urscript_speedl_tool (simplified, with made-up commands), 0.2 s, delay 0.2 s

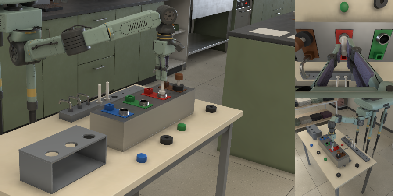R 88 547 1894, 0 100 0, -56 0 -83, 11. Base. Camera 753, 2 32 95, 100 -5 0

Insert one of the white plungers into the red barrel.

speedl(in_tool([-0.002, 0.002, 0.096, 0.00, 0.00, 0.00]), a=5)
rq_move(255)
set_base([0.000, 0.000, 0.00])
